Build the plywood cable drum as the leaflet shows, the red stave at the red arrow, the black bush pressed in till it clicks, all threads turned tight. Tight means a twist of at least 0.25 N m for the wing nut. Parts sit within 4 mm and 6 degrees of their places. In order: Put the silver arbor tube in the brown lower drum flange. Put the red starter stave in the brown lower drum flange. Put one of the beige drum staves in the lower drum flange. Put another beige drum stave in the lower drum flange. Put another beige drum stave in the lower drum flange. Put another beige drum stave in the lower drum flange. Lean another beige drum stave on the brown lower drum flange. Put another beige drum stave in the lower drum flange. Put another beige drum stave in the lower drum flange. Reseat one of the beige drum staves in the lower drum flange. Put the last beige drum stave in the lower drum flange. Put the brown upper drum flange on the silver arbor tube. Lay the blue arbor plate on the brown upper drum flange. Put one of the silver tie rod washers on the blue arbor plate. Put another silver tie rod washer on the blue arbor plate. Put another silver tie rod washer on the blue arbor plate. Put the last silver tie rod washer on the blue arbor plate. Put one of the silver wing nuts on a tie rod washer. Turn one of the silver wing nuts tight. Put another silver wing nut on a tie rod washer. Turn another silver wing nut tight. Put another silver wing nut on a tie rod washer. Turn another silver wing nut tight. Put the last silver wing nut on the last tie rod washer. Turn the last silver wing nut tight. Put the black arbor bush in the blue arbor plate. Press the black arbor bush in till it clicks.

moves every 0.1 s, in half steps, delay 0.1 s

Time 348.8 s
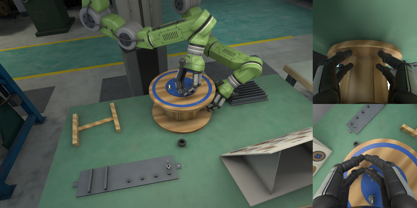C543 R516613388475591466420500560000t519493646i518505646m482503645r482491647e462572439 L547653411430572498504500400060t518538647i518462647m482462647r482538647e545593473

R462506539
R482506546m500500499
R504502545m500499499
R524500535r500505498
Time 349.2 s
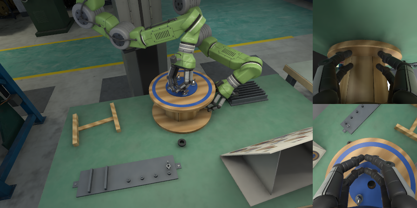C543 R512614396475590465420501560000t519493646i518505646m482504644r482491647e457573442 L547653411431572498504500400060t518538646i518462647m482462647r482538647e545593473

R538502524t500502499
R548502507
R552504496 Lt501502501
R542502473
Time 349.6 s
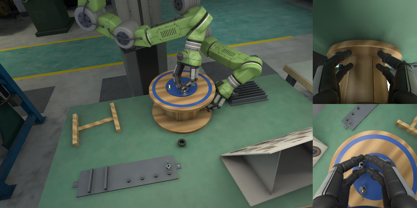C543 R520614397474590466420500561000t519492646i518505646m482508646r482496645e465571440 L547653411431572498504500400060t519538647i518462647m482462647r482538647e545593473

R526500458r500500499
R501500454r500501499
R481500459r500502499
R463500475
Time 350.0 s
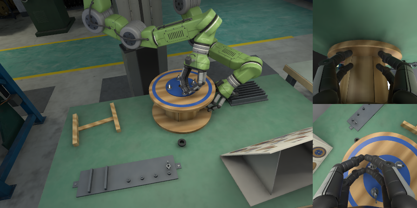C543 R522614389474590466420499560000t519492646i518505646m482507645r482494645e468572437 L547653411431572497504500400059t519538647i518462647m482462647r482538647e545593473

R454500492
R450502513m500498500
R453504528
R466506541m500501501r500505498
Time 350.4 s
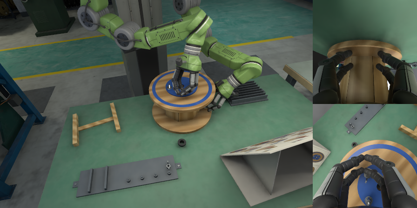C543 R513614390475591466420501560000t519492646i518505646m482503644r482491646e460573440 L547653411431572497504500400059t519538647i518462647m482462647r482538647e545593473

R482506546
R507502542m500498499r500505498 Lt500501500
R527502535m500499499r500505498 Li500501500
R540500520
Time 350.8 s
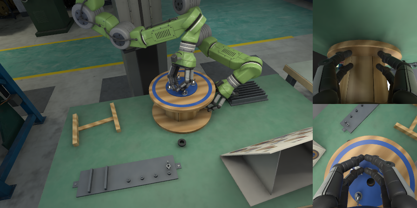C543 R513614397474590465420501561000t519492646i518505646m482505645r482491646e458572442 L547653411431572498504500400060t518537647i518461647m482462647r482538647e545593473

R549502508r500506498 Lt501502500
R548504487m500497499
R540502467r500501500 Lt501502500
R521500454
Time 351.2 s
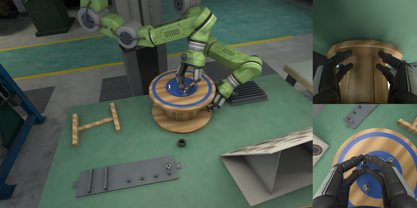C543 R522614395474590466420499560000t519492646i518505646m482508646r482495645e467572439 L547653411431572497504500400060t518539646i518463646m482462647r482538647e545593473

R499500456t500497501i500502501m500505501r500494502
R478500464t500500501m500506501r500496502
R465498477r500497501
R454500495t500502500i500499500m500505501r500501500
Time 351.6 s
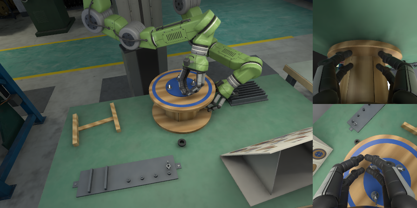C543 R520614388474591466420500560000t519492647i518507647m482510645r482491647e466572438 L547653411430572498504500400060t518539646i518462646m482462647r482538647e545593473

R450502513t500504497i500492496m500497498r500506496 Lt501500501i500500501
R455506529t500517489i500473483m500480488r500525484
R467506543t500528480i500460467m500467475r500538469
R486504548t500522486i500467476m500475483r500532478
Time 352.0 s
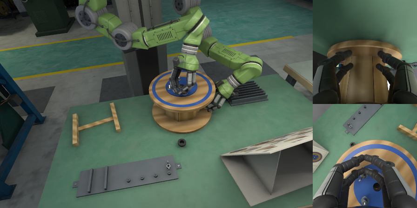C543 R511614392475590466420500560000t519494644i518504645m482504641r482494644e457573441 L547653411431572497504500400060t518537647i518461647m482462647r482538647e545593473

R508502544t500515491i500476484m500484491r500523486
R529502531t500508496i500485492m500493497r500514493
R542502519t500501499i500495497m500503501r500504498 Lt501502500
R547502499t500497500i500501500m500507503r500497501 Li500501501
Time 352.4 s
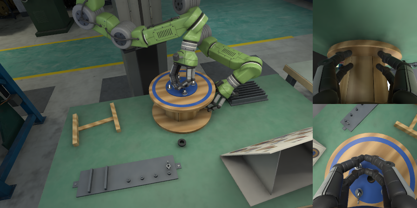C543 R516614398474590466420500560000t519493645i518504645m482506642r482495644e460572442 L547653411431572497504500400060t519538647i518462646m482462647r482538647e545593473

R547502479r500496501
R534502462m500503501
R518500454t500505498i500492496m500492497r500504498
R496500458t500518490i500474483m500473485r500525485
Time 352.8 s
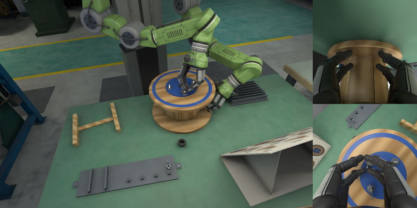C543 R523615392473590466420499561000t519491644i518505645m482513645r482494644e468572438 L547653411431572498504500400060t519538647i518462647m482462647r482538647e545593473

R478500464t500528480i500462467m500458469r500538469
R463500481t500523485i500468475m500468478r500529478
R454500495t500516490i500477484m500477486r500521486
R451502515t500509495i500485491m500486493r500513493 Lt501500500
